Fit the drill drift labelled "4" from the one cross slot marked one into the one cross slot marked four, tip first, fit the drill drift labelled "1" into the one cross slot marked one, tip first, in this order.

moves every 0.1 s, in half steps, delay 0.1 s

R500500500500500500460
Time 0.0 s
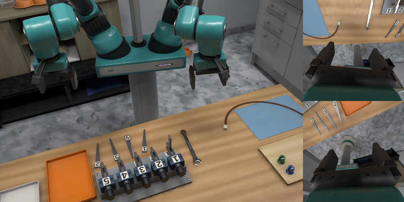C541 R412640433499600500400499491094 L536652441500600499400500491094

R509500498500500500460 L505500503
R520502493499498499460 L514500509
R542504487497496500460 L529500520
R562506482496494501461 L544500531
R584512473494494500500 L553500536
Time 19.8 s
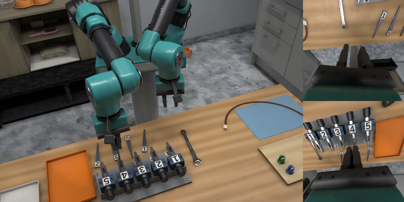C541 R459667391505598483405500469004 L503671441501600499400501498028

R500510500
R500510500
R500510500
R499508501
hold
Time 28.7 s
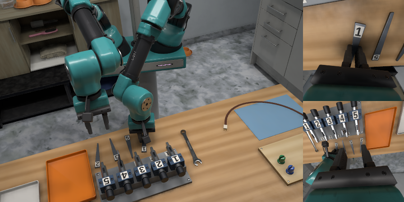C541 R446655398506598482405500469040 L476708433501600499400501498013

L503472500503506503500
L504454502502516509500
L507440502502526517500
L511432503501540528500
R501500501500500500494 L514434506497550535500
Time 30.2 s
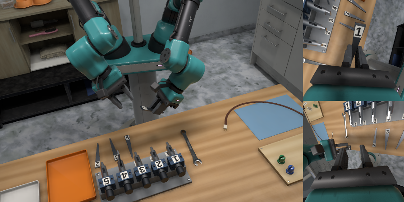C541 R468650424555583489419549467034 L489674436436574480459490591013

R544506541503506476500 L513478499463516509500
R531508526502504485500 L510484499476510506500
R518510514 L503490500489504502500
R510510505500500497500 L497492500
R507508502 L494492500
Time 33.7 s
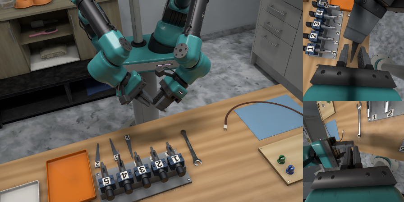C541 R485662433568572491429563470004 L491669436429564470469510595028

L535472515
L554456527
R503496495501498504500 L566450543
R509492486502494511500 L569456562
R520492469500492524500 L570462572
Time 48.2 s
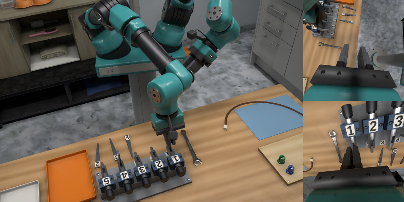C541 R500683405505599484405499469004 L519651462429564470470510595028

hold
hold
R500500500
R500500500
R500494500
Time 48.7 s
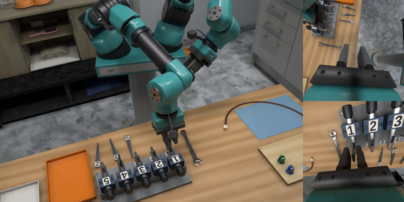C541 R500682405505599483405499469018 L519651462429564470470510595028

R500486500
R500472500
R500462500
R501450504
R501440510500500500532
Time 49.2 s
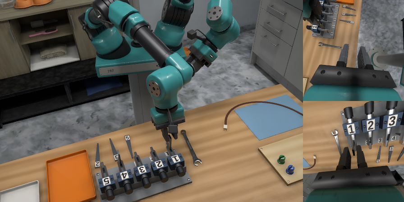C541 R500675405505599484405499469018 L519651462429564470470510595028

R499432520
R498436528
R497444532
R497454532
R499466525
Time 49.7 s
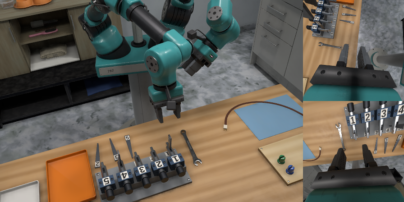C541 R499659412505598483405499469050 L519651462429564470470510595028

R499480517
R498492507
hold
hold
hold
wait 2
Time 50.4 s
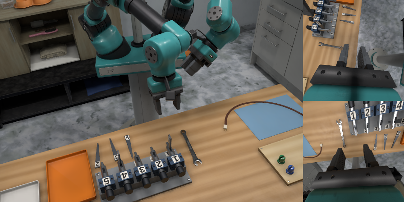C541 R499655415505599483405499469050 L519651462429564470470510595028

R500502500
hold
hold
hold
hold
hold
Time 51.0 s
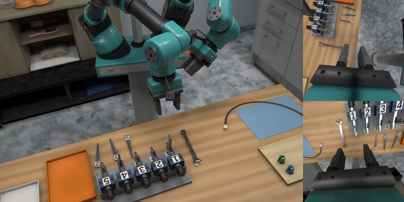C541 R499655415505599483405499469050 L519651462429564470470510595028

hold
hold
hold
hold
hold
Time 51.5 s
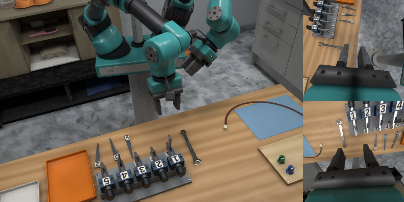C541 R499655415505599483405499469050 L519651462429564470470510595028

done
